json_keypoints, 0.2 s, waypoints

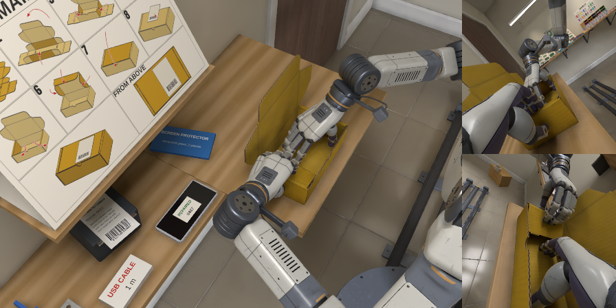R 408 -45 835, 2 2 -100, 44 90 3, 96, tips 15 -10 122, 21 103 125, 4 103 125, -13 104 121, -27 101 104. L 416 85 874, 0 -53 -84, 0 84 -53, 31, tips 15 -24 124, 21 -71 125, 4 -71 125, -12 -68 122, -27 -70 109. Base. Camera 176 699 1809, 32 -52 -79, -85 -53 0
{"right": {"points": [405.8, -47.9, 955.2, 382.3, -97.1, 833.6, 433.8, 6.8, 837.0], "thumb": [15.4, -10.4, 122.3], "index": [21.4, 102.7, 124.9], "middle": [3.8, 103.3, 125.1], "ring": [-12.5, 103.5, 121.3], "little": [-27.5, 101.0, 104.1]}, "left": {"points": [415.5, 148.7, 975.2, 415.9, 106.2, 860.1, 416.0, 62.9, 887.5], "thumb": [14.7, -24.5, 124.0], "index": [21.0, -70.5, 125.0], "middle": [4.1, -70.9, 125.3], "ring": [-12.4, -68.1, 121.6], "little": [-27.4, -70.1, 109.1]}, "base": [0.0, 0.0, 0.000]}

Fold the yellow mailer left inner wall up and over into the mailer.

{"right": {"points": [406.9, -48.5, 945.1, 384.7, -92.9, 824.3, 430.9, -0.3, 826.1], "thumb": [17.1, -6.0, 123.3], "middle": [3.8, 101.5, 126.4], "little": [-27.9, 102.1, 102.9]}, "left": {"points": [417.4, 133.1, 971.6, 417.0, 105.0, 852.3, 417.2, 59.9, 873.3], "thumb": [14.8, -24.4, 124.0], "index": [21.0, -68.9, 124.8], "middle": [4.0, -69.8, 125.3], "ring": [-12.4, -70.2, 121.4], "little": [-27.3, -72.2, 109.1]}, "base": [0.0, -0.1, 0.000]}
